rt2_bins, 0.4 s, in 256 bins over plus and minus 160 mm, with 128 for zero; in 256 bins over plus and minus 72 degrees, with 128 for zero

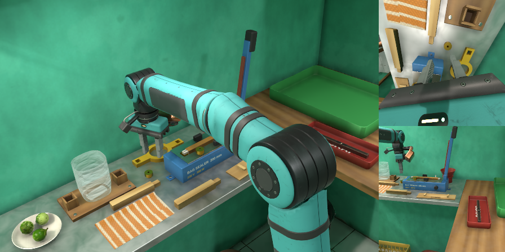R 665 -303 941, 0 -1 -100, 100 2 0, 41. Camera 29 486 1656, 45 -72 -53, -87 -49 -7

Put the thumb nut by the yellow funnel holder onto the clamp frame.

0 141 133 98 128 128 160 160
